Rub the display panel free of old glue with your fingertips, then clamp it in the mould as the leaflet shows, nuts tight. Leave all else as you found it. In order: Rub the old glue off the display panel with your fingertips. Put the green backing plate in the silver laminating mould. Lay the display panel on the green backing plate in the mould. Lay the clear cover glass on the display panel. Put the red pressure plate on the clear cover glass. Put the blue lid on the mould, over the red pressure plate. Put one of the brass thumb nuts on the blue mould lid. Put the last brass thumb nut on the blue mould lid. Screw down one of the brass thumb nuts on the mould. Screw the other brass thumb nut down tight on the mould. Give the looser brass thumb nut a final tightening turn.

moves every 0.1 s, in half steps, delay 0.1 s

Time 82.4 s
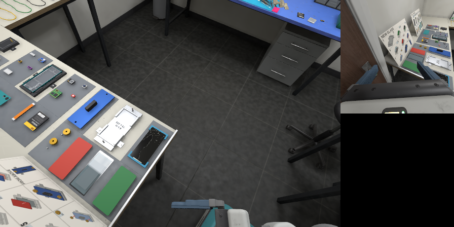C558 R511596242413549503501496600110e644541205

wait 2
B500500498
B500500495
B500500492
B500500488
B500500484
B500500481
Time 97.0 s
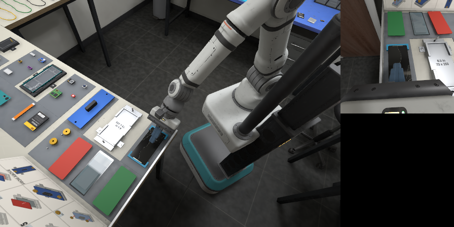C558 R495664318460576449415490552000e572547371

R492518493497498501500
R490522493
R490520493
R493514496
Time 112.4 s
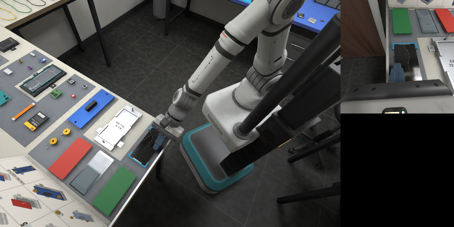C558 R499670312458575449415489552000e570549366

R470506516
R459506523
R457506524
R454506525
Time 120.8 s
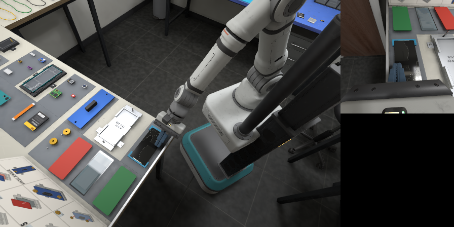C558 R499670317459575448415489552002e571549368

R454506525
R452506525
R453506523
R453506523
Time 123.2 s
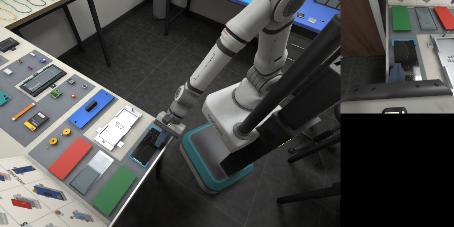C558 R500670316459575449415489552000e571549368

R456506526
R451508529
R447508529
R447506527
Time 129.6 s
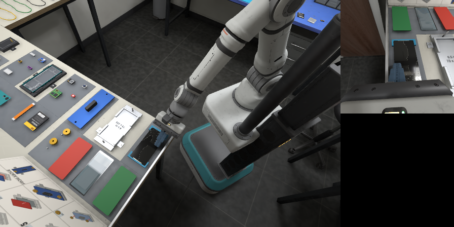C558 R499670317459575449415489552001e571549368

R452506527
R447506527
R449506528
R447506527
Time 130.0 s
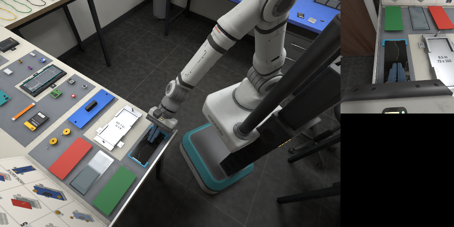C558 R492670322460576448415491551002e567550371

R450506524
R479506508
R507506490
R528506477
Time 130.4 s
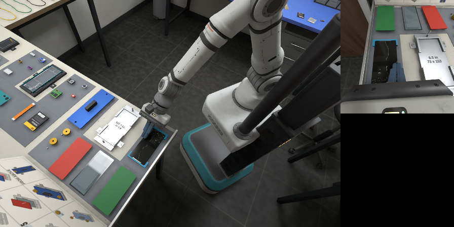C558 R486670325460576448415490552000e563552373

R541506471
R543506472
R543506472
R543506472
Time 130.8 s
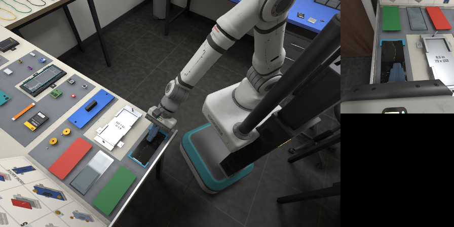C558 R492670321458575449416489552000e567550371

R543506472
R543506472
R535506475
R511506491
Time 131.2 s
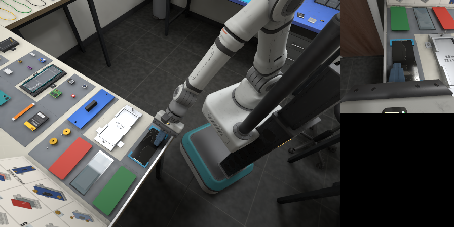C558 R500670317458575449416489552000e571549369

R482506509
R464506520
R457506524
R455506523
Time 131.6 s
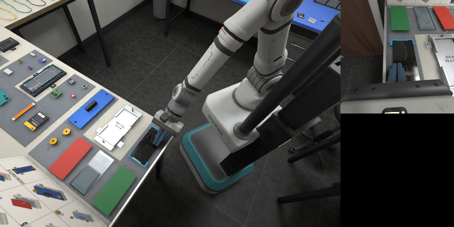C558 R498670318460575448415490551002e570549369

R455506523
R452506525
R454506525
R455506523
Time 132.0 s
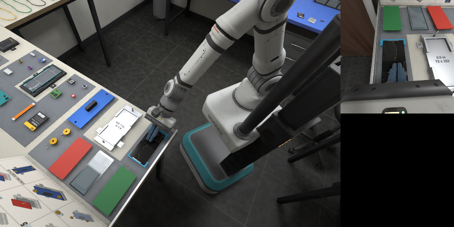C558 R491670322460576448415490551002e566551371

R460506519
R479506506
R505506491
R523506480
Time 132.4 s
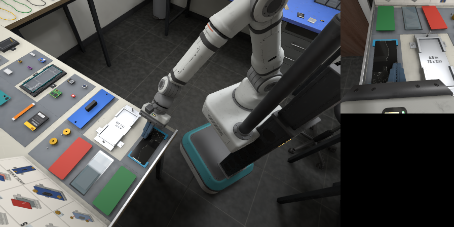C558 R486670325460576448415490552000e563552373

R536506474
R543506472
R545506472
R541506471
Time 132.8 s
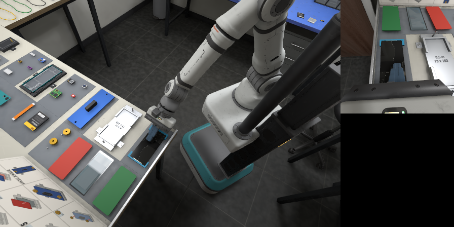C558 R492670321459575449415489552000e566550371

R542506473
R545506472
R542506473
R519506487
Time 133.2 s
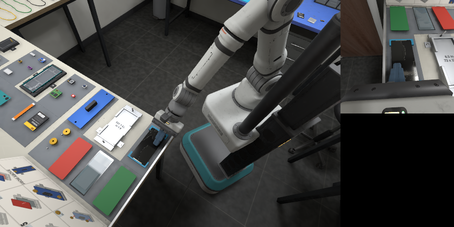C558 R499670317458575449416489552000e570549369

R488506505
R467506517
R457506522
R457506522
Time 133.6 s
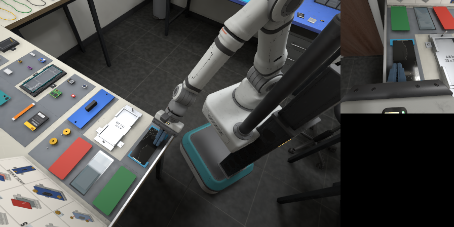C558 R498670318460575448415490552002e570549369

R453506523
R455506523
R453506523
R453506523
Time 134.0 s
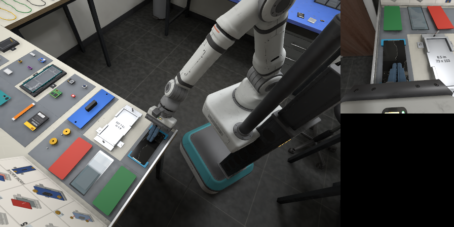C558 R491670322460575448415491551002e566550371

R456506520
R479506506
R507506490
R525506481
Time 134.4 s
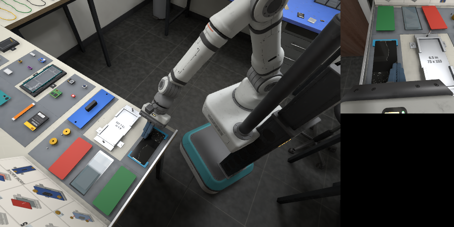C558 R486670325460576448415490552000e563552373

R538506474
R540506473
R540506473
R538506472
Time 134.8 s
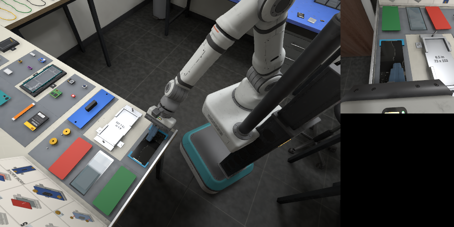C558 R492670321459575449415489552000e566550371

R540506473
R539506475
R534508477
R524508483
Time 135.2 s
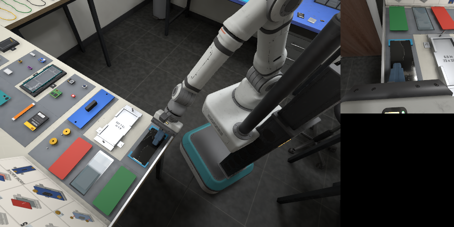C558 R498670317458575449416489552000e570549369

hold
hold
R506506495
hold
hold
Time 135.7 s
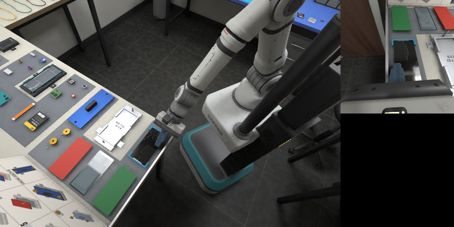C558 R500670316458575449416489552000e571549368

R491506508
R479506521
R464506533
R459508537
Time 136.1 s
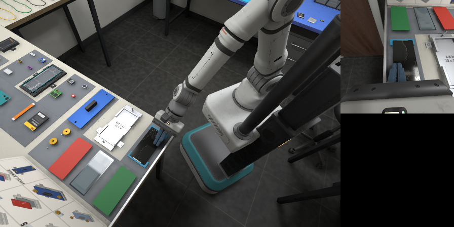C558 R498670318459575448415490552002e570549369

R454508540
R454506540
R453506542
R459506535
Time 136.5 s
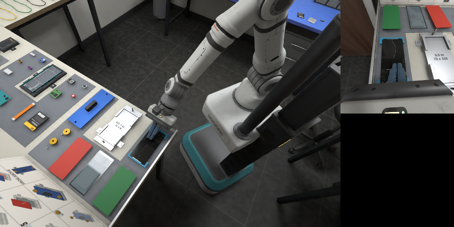C558 R491670325460575447415491551002e566550372

R482506517
R507506498
R526506483
R539506477
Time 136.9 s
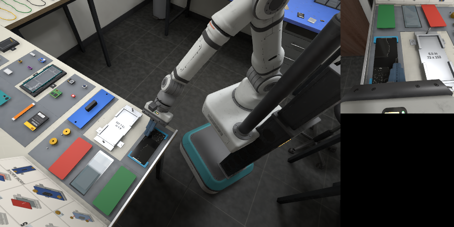C558 R489670327459575448415490552000e565551374

R544506474
R545506472
R545506472
R545508472
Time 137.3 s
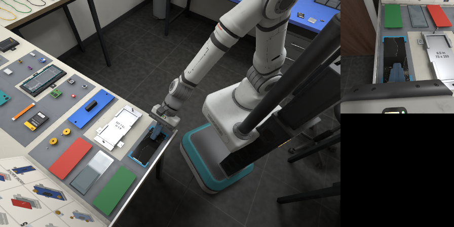C558 R496670323458575449416489552000e568549372

R545508472
R539508475
R514508488
R486506506
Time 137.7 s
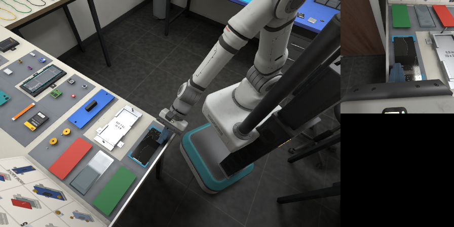C558 R503670319458575449416489553000e573547370

R467506517
R459506523
R457506522
R455506523
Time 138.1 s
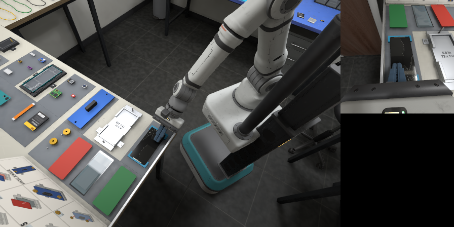C558 R498670322460575448415490551002e570548371

R455506523
R452506525
R453506523
R460506521
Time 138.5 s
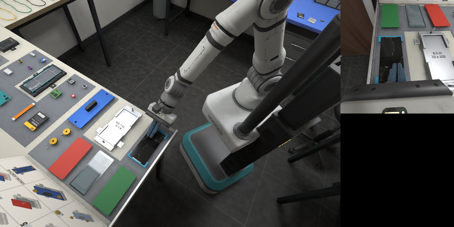C558 R491670327460576448415490551002e566550373

R484506503
R512506487
R531506476
R543506470
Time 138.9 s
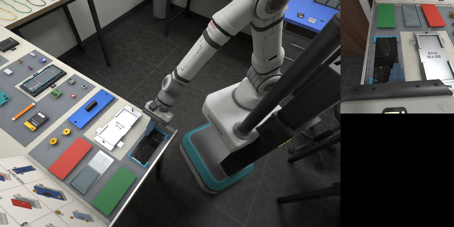C558 R489670327459575449415490552000e565551374

R543506470
R545506472
R543506472
R542506473
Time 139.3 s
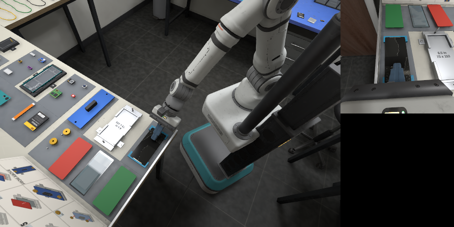C558 R497670323459575449415489552000e569549372

R540508473
R534508477
R513508492
R490508505
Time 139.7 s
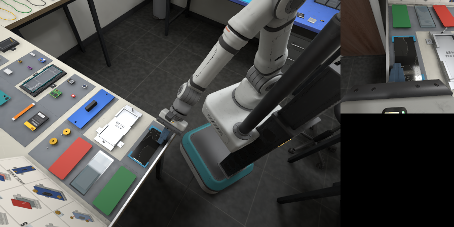C558 R503670319458575449416489552000e572547370

R472506516
R459506523
R455508523
R453508523
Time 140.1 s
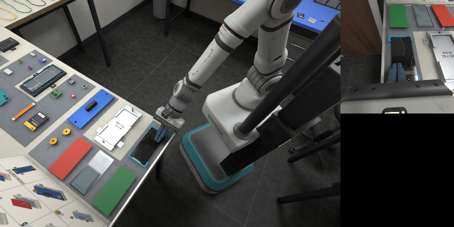C558 R499670322460575448415490551002e570548371

R452506525
R450506524
R450506524
R455506522
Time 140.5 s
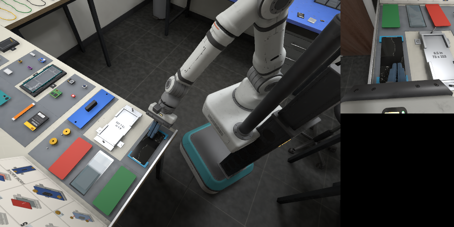C558 R491670326460576448415491551002e566550373

R479506508
R505506491
R525506481
R536506474
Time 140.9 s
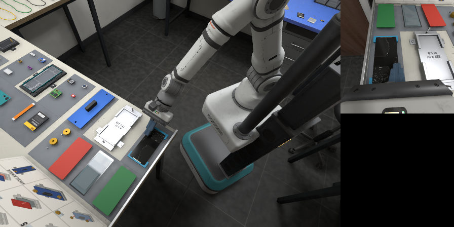C558 R489670328459576449415490552000e565551374

R538506472
R540508473
R540508473
R540508473
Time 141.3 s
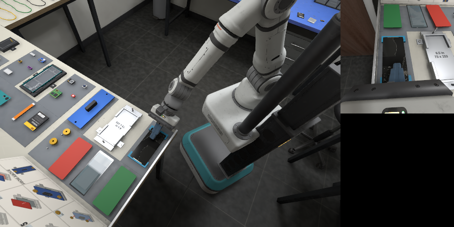C558 R495670324458575449416489552000e568549372

R542508473
R538508474
R527508481
hold
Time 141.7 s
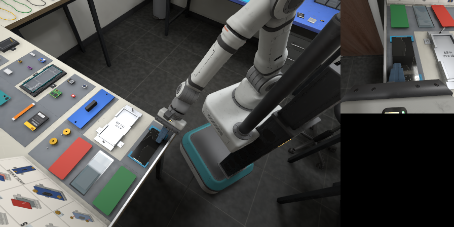C558 R501670320458575449416488553000e572548370

hold
hold
R488506505
R472506514
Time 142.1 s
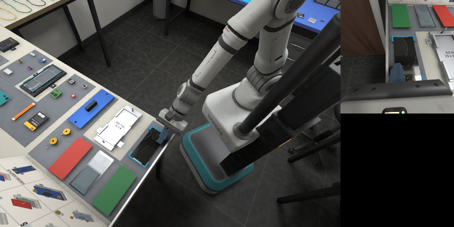C558 R502670319458575449416489552000e572548370

R457506524
R450506526
R449506528
R448506525
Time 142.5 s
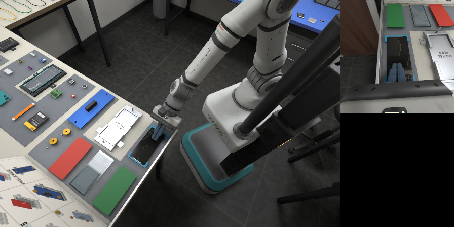C558 R496670324460576448415490551002e569549372

R448506525
R453506523
R479506508
R502506492
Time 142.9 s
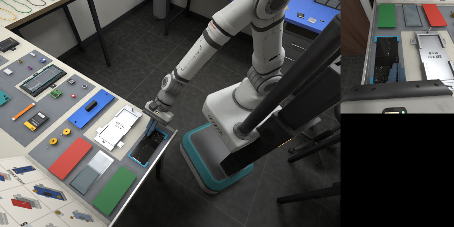C558 R488670328460576448415491551001e565551374

R523506480
R536506474
R541506469
R543506470
